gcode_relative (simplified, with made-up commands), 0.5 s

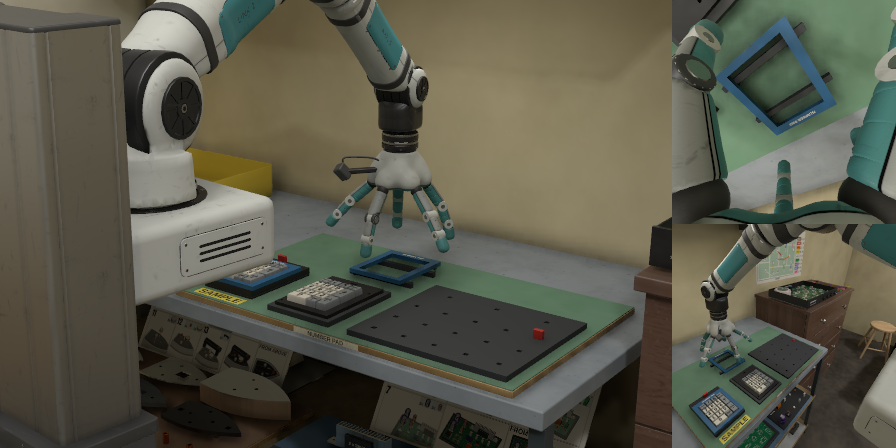R 697 166 76, 0 0 -100, 100 10 0, 158, tips 0 -89 147, 113 -36 129, 53 73 147, -53 73 146, -113 -37 129. Base. Camera -658 -990 640, 69 66 -29, 69 -72 0

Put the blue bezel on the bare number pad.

G91 G1 X0.0 Y-0.9 Z-19.2 A-0.3 B-0.4 C0.0 S149.0
M100 (thumb) 0.0 6.2 -0.6
M100 (middle) -4.5 -5.9 0.2
M100 (ring) 4.8 -6.5 0.1
